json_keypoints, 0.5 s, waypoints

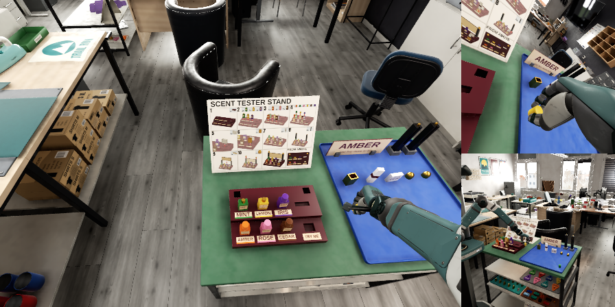R 364 509 115, 0 0 -100, 53 85 0, 11, tips 14 35 124, 21 60 125, 3 61 125. Base. Head 87 53. Camera -56 247 776, 3 61 -80, 100 -5 0
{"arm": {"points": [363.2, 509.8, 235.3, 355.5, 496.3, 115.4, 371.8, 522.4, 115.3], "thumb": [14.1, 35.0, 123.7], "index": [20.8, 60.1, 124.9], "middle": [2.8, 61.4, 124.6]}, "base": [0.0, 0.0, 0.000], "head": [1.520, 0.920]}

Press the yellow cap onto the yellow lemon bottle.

{"arm": {"points": [168.2, 546.3, 270.5, 166.3, 536.4, 150.5, 170.7, 556.3, 150.6], "thumb": [18.4, 62.9, 111.3], "index": [20.3, 41.6, 116.9], "middle": [4.2, 51.6, 120.5]}}
